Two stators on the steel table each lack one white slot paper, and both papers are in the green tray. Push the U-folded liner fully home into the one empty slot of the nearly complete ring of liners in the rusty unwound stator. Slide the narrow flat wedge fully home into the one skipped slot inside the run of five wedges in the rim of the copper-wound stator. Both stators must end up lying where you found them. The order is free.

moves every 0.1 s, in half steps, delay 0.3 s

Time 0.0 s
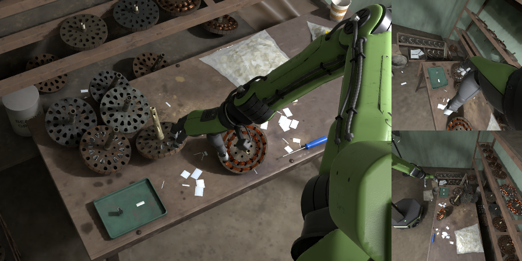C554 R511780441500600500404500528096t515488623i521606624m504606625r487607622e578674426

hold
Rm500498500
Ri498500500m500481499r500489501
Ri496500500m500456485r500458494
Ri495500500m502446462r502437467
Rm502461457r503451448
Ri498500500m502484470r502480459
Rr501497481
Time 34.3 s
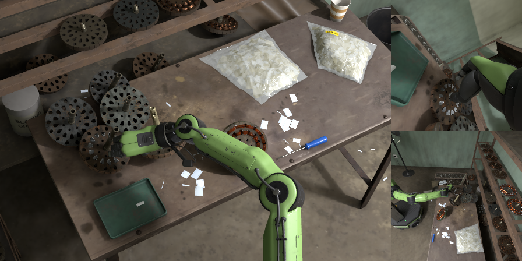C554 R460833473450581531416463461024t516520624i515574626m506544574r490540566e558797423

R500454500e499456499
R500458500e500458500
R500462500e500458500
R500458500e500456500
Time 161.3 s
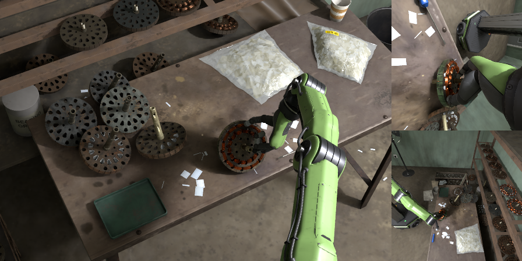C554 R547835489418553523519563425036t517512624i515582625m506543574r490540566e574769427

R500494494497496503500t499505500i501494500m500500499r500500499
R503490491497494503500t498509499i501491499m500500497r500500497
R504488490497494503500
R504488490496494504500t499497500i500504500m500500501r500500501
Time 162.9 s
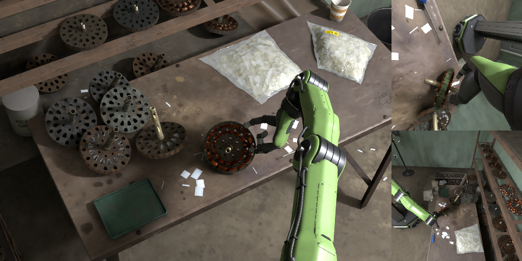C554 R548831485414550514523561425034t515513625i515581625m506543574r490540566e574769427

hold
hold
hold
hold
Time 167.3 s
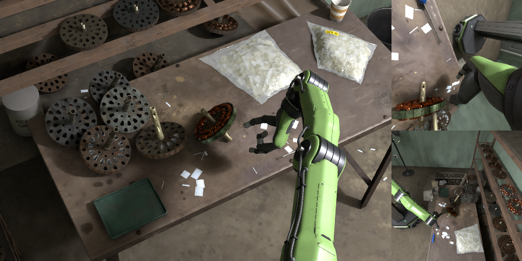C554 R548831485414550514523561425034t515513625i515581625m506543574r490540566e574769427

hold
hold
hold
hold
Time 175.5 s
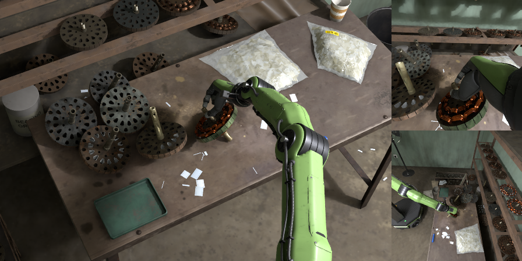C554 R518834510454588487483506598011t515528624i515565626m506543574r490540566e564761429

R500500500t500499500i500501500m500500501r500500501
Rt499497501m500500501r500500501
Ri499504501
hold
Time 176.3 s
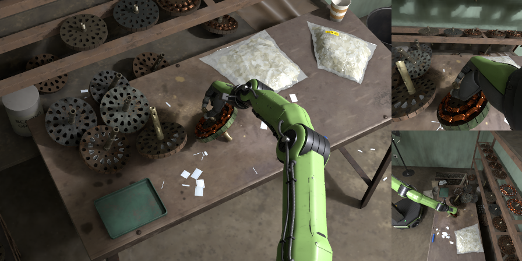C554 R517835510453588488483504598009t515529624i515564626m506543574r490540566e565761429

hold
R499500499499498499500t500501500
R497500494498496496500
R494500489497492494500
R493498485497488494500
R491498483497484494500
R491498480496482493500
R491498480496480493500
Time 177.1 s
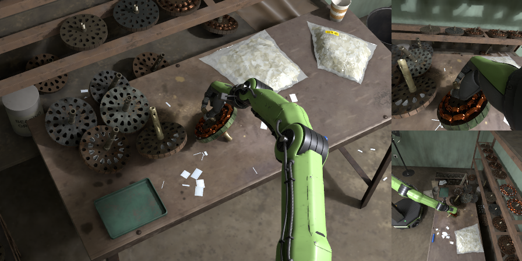C554 R517835509456589485480506598009t515530624i515565626m506543574r490540566e563761429

R492498479496480493500
R494498478498480496500
R495498476500478497500
R498500476499478499500
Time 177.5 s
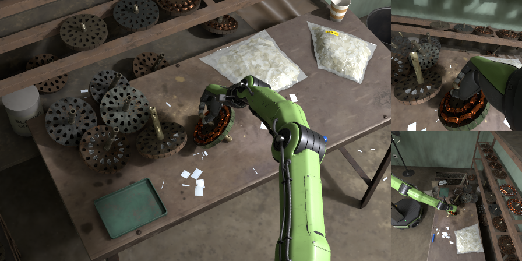C554 R515835505462590478468510594008t515530624i515564626m506543574r490540566e562760430

R499500475499478499500
R501498476500478500500
R501498476500476500500
R504500476500476500500
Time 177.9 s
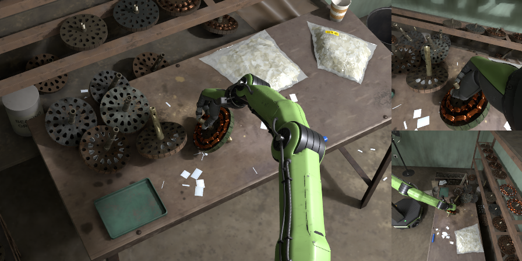C554 R515835500469591472454512588009t515530624i515564626m506543574r490540566e562760429

R504500479500476500500
R504498476500478500500
R506498476500478500500
R509498476500478500500
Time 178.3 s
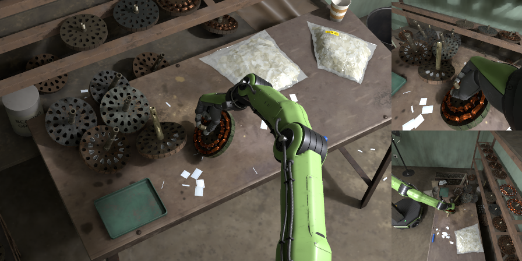C554 R515835495474591467440512579009t515530624i515565626m506543574r490540566e563760429

R511500477501476501500
R511498477503476500500
R512498478503476500500
R512498478503476500500
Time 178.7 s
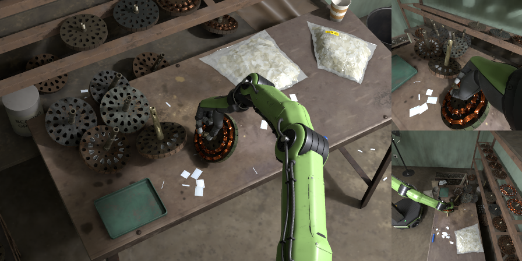C554 R517835490480591463428512568009t515530624i515564626m506543574r490540566e564761429

R514500480501476501500
R514500483501476501500
R517500483501478501500
R517498483501478501500
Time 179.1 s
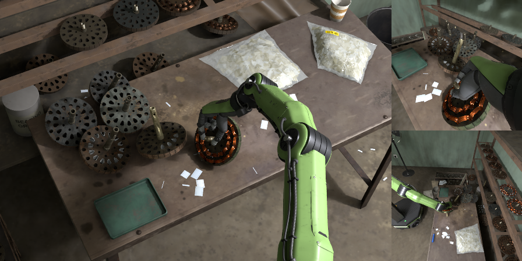C554 R520834486486592462417510555009t515530624i515564626m506543574r490540566e565760429

R518498484501478501500
R521498484504478501500
R519498485504476501500
R519500485504476501500
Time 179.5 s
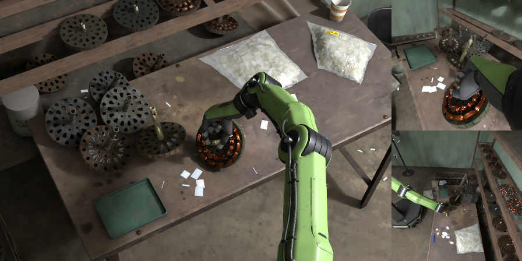C554 R523835483491592462409508540009t515530624i515565626m506543574r490540566e566762429

R521500487506478503500
R521498490506478503500
R522498491507478501500
R522500491507476501500
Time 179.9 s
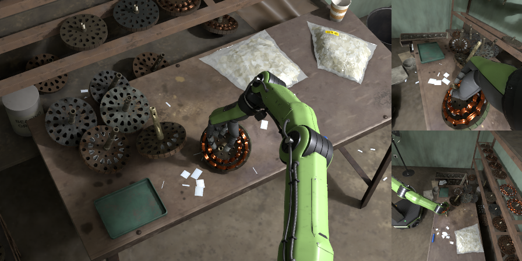C554 R527834480497593463403506525009t515530624i515564626m506543574r490540566e566763429

R522500491509476503500
R522498494509478503500
R524498495509478503500
R524500495510478504500
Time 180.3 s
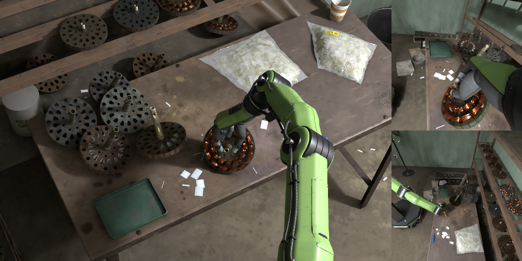C554 R532834478501595468400504509009t515530624i515564626m506543574r490540566e567763429

R524500498510478504500
R524500498510478504500
R523498499511478505500
R521498501511480505500
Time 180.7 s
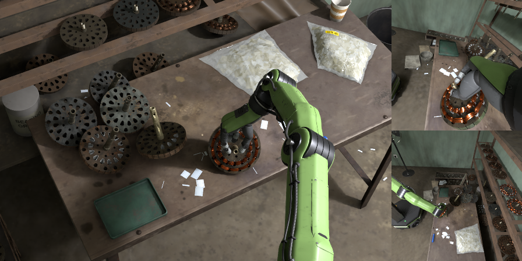C554 R537835478503597474400501492009t515530624i515564626m506543574r490540566e568764429

R518500501510482504500
R516500501509486503500
R513500501507488504500
R508500500506492503500
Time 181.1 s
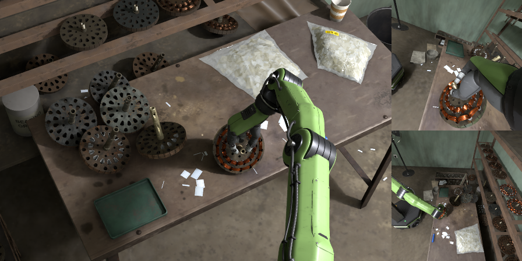C554 R542834478502598483403498476009t515530624i515564626m506543574r490540566e569765429

R506500500504494501500
hold
hold
hold
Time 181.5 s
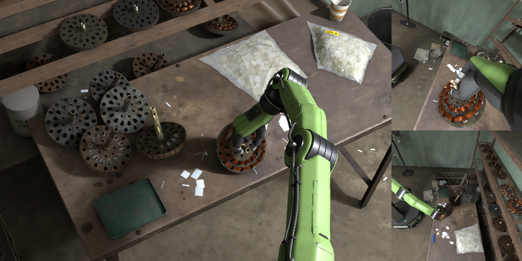C554 R545835479501599488405497468009t515530624i515564626m506543574r490540566e569765429

hold
hold
hold
hold
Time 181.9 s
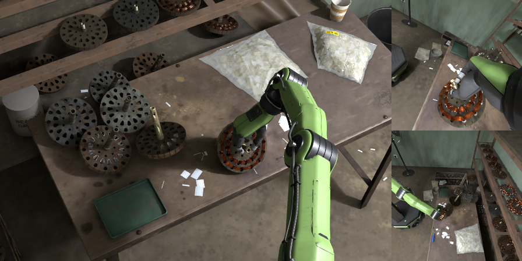C554 R545835479501599489406497466009t515530624i515564626m506543574r490540566e569765429

hold
hold
hold
hold
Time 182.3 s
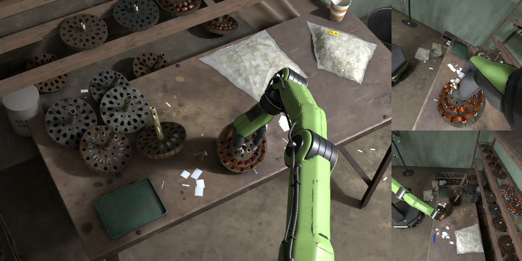C554 R545835479501599489406497466009t515530624i515564626m506543574r490540566e569765429

hold
R503494500t500493500i500507500
R503488500499500501500t500484500i500515500
R501478501t500477500i500523500
R500468500497498500500t500474500i500525500
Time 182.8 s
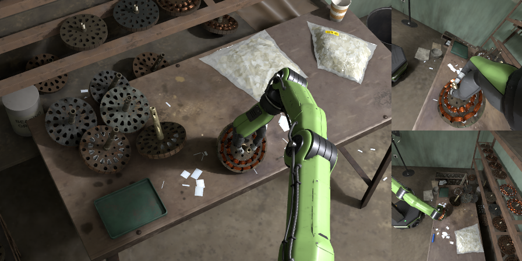C554 R545835479501599489406497466009t515530624i515564626m506543574r490540566e569765429

R500456500494498500500t501478500i500521499
R500452500494498500500t501483499i500516498
R500458500496498502500t500489498i500511498
R499468499497498500500
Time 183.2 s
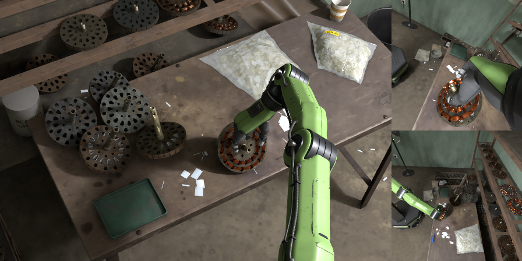C554 R545831479501599487406496466044t515507625i515588626m506543574r490540566e569765429

R500482497
hold
R501500499
hold
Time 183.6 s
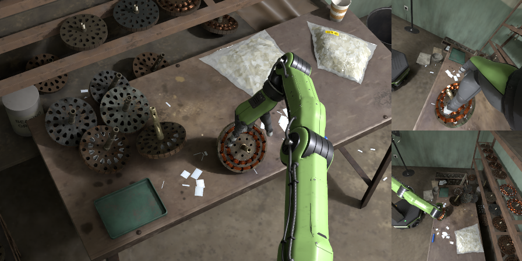C554 R545822479500599484407495465071t515489623i515606624m506543574r490540566e567763429

R500498500
R499490499e500490500
R499474499e500472500
R500458497e500458500
R501446499e500452500
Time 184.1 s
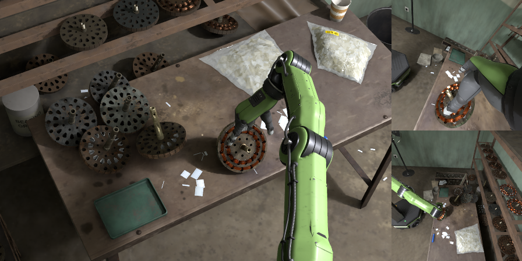C554 R546821479501599484407495465072t515488623i515606624m506543574r490540566e566763429

R501444499e499452501
R499446499e499452501
R499456499e500456500
R499470499e503462500
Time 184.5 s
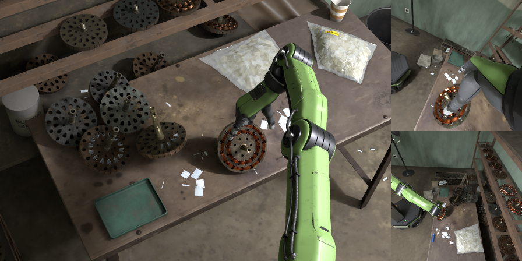C554 R546813479501599484407495465072t515488623i515606624m506543574r490540566e566756429

hold
hold
hold
hold
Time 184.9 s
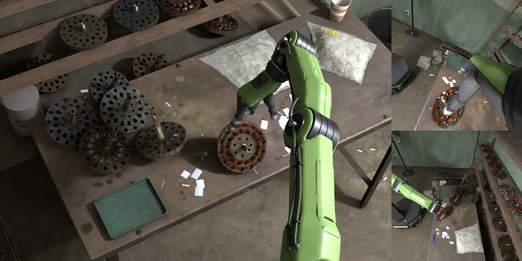C554 R545804479501599484407495465072t515488623i515606624m506543574r490540566e566746429

hold
hold
hold
hold
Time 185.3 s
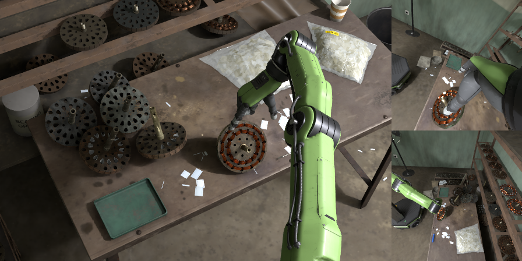C554 R545804479501599484407495465072t515488623i515606624m506543574r490540566e566746429

hold
hold
hold
hold
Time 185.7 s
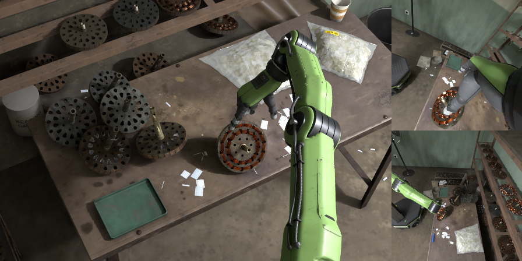C554 R545804479501599484407495465072t515488623i515606624m506543574r490540566e566746429

hold
hold
hold
hold
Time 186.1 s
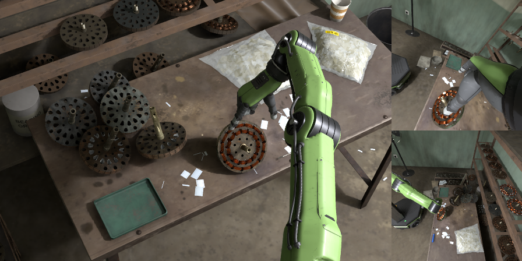C554 R545804479501599484407495465072t515488623i515606624m506543574r490540566e566746429

done
